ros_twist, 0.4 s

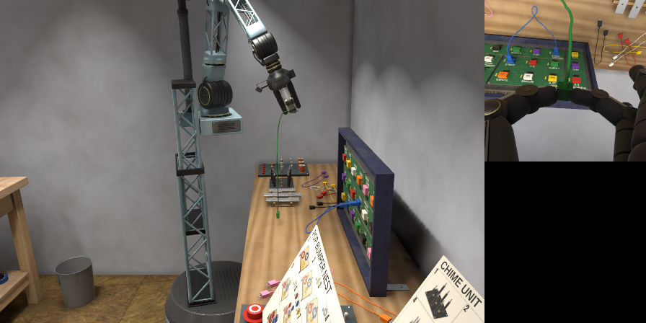R 324 -460 504, 38 -8 -92, 21 98 0, 14, tips 0 -21 158, 30 94 176, 0 16 160, -30 95 176. Base. Camera -142 -1966 753, 16 95 -28, 98 -18 -5

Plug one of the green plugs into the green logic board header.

twist: {linear: {x: 0.000, y: 0.000, z: 0.000}, angular: {x: 0.00, y: 0.00, z: 0.00}}
gripper: {position: 0.000}
thumb: {thumb_x: 0.000, thumb_y: 0.000, thumb_z: 0.000}
index: {index_x: 0.000, index_y: 0.000, index_z: 0.000}
middle: {middle_x: 0.000, middle_y: 0.000, middle_z: 0.000}
ring: {ring_x: 0.000, ring_y: 0.000, ring_z: 0.000}
cmd_vel: {linear: {x: 0.000, y: 0.000}, angular: {z: 0.000}}
